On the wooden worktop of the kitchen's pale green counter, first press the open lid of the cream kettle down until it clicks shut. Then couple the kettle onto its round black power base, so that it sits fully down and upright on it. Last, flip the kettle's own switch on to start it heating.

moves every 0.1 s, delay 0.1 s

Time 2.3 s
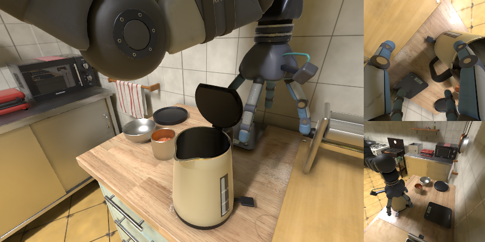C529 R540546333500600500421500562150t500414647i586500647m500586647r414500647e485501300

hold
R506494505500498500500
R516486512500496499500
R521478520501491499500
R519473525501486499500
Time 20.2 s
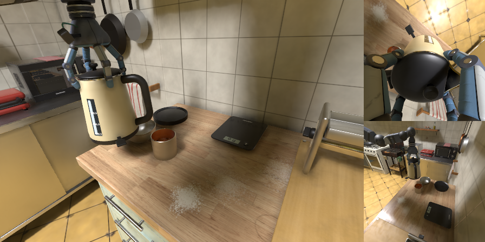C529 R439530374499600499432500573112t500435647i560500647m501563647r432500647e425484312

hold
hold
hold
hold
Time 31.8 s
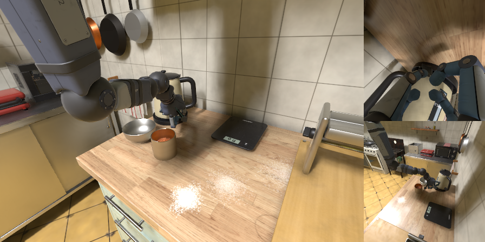C529 R494589424523579557405504532008t500500647i523500608m500524608r477500609e456527327

R500508500
R500507500
hold
hold
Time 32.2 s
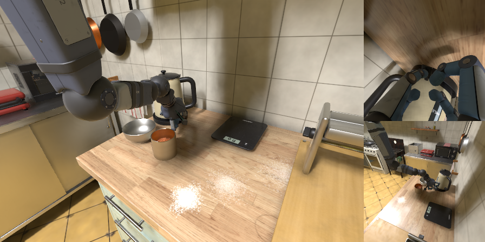C529 R495592424523579557405504532007t500501646i523500608m500524608r477500609e456527328

Rt500499501
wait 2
R500488498
R502474495t500498501
R506465489500500499500t500499500
R509462483499501498500
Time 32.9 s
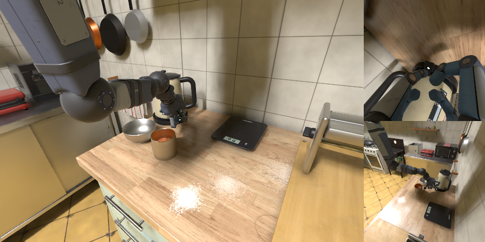C529 R495586423523579557405504532008t500500647i523500608m500524608r477500609e455527326

R511460480498501497500t500501500
R511460479498501497500
R511462478499501497500
R511464479499501497500
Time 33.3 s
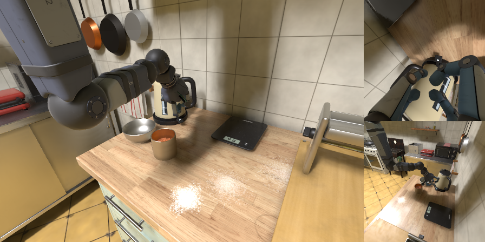C529 R499569415527579555406509533008t500500647i523500608m500524608r477500609e454528320

R510469483498501497500
R507477487
R504487493
hold
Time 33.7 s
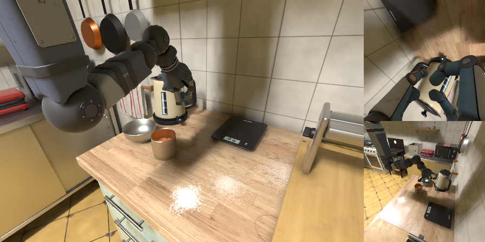C529 R503556408530579554407513534008t500500647i523500608m500524608r477500609e453528319

R501500500500500500500
hold
Rt500499500m500500501
Rt500487504i503500511m500503511r497500511
Rt500460509i520500531m500519531r480500531
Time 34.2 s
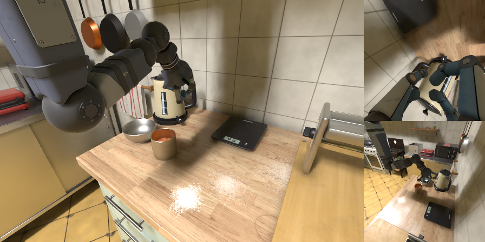C529 R504554407531579553407513534008t500500647i523500608m500524608r477500609e453528319

Rt500433505i546500538m500546538r454500538
Rt500430496i556500526m500555526r444500526
Ri541500509m500540509r460500509
Rt500477493i523500499m500522499r477500499
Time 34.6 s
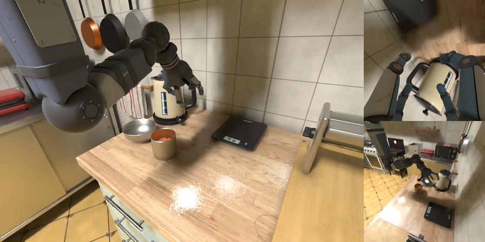C529 R504554406531579553407513534110t500437654i563500648m500564648r437500648e453528319

Rt500492496i509500498r491500498
Rt500497498
hold
hold
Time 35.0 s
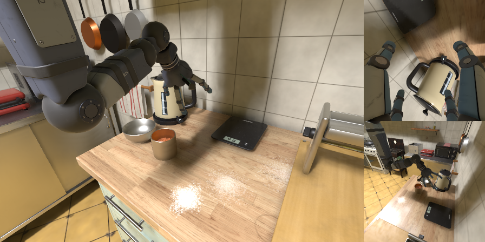C529 R504554406531579553407513534150t500415647i585500647m500585647r415500647e453528319

hold
hold
hold
hold
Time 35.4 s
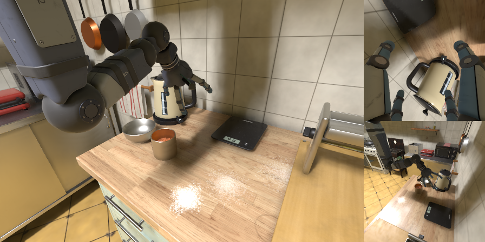C529 R504554407531579553407513534150t500414646i586500647m500586647r414500647e453528319

hold
hold
hold
hold
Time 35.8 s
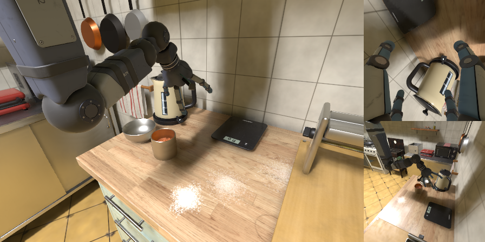C529 R504554407531579553407513534150t500414646i586500647m500586647r414500647e453528319

done
